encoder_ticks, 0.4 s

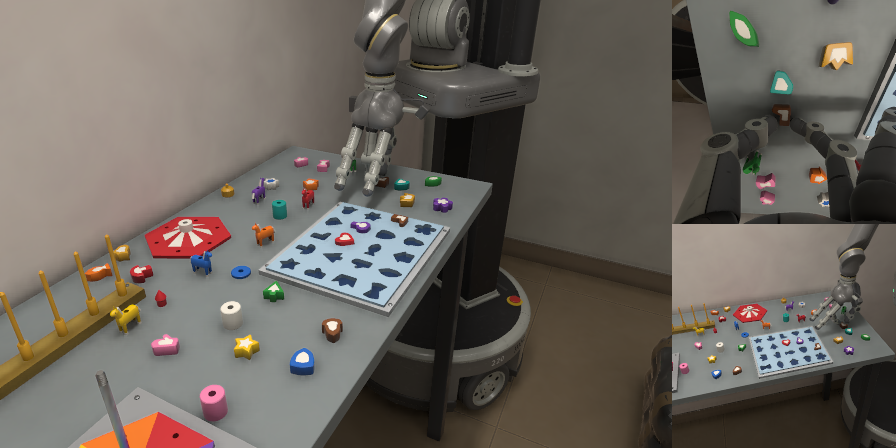R joints -24 16 10 140 -14 29 -3, 347 185 836, 0 0 -100, 82 57 -1, 16, tips 0 -21 176, 30 124 157, 0 19 178, -30 124 157. Torso joints 705. Base. Camera 910 1042 1278, -41 -77 -49, -88 48 -2
1776,2227,2156,3636,1892,2381,2010,16,0,-21,176,30,124,157,0,19,178,-30,124,157,705,0,0,2048

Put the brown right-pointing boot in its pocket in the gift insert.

1771,2248,2151,3637,1889,2356,2025,0,0,-16,176,30,125,157,0,13,177,-30,123,158,705,0,0,2048
